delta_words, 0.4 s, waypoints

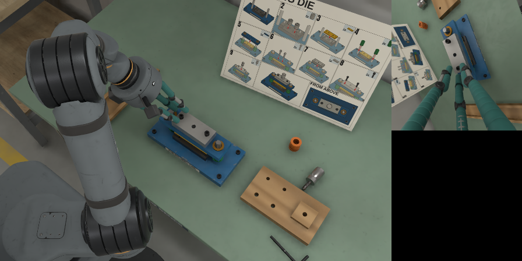R -80 824 508, 46 88 8, -31 25 -92, 25. Camera 970, -4 88 48, 100 4 0

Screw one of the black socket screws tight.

R right 7 up 4 away 2 tipnear 4 cw 1 tipleft 27
